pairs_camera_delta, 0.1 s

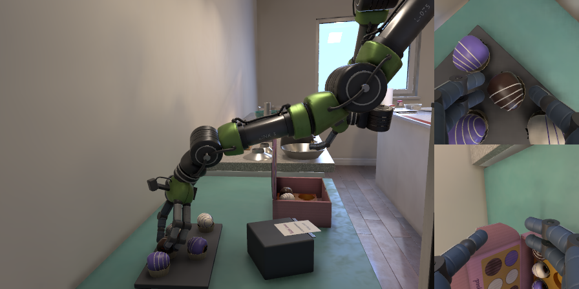R 321 -21 1136, -74 54 39, 61 79 8, 44, tips 0 -31 146, 12 29 147, -12 30 147. L -116 219 743, -24 95 -18, -53 2 85, 51, tips 0 35 145, 12 -34 147, -12 -34 146. Base. Camera 394, -4 -98 -18

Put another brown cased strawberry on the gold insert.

R: position x=+0 y=+0 z=+0 grip=+1 thumb thumb_x=+0 thumb_y=-1 thumb_z=+0 index index_x=+0 index_y=+0 index_z=+0 middle middle_x=+0 middle_y=+0 middle_z=+0 | L: position x=+0 y=+8 z=+1 rotation rx=+0.1 ry=+0.0 rz=+0.1 grip=+1 thumb thumb_x=+0 thumb_y=+0 thumb_z=+0 index index_x=+0 index_y=+0 index_z=+0 middle middle_x=+0 middle_y=+0 middle_z=+0
